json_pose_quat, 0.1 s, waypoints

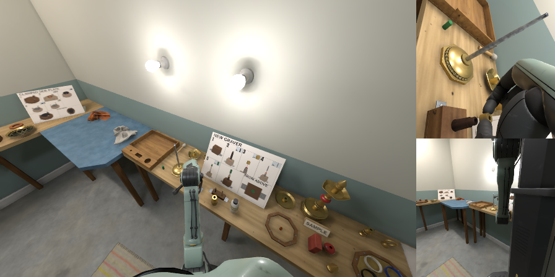R 461 -366 102, -6 -35 -93, 92 -38 8, 3, tips 22 39 128, 24 68 131, 8 54 76, -13 52 67. Base. Head -48 40. Camera 87 -63 784, 51 -57 -64, -74 -67 0
{"arm": {"position": [0.461, -0.366, 0.102], "rotation": [0.132, 0.820, 0.543, -0.123], "gripper": 0.003, "thumb": [0.022, 0.039, 0.128], "index": [0.024, 0.068, 0.131], "middle": [0.008, 0.054, 0.076], "ring": [-0.013, 0.052, 0.067]}, "base": [0.000, 0.000, 0.000], "head": [-0.836, 0.699]}

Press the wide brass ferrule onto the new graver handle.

{"arm": {"rotation": [0.133, 0.819, 0.545, -0.124], "gripper": 0.001, "thumb": [0.023, 0.045, 0.126], "index": [0.025, 0.063, 0.129]}, "base": [0.000, 0.000, 0.001], "head": [-0.828, 0.700]}
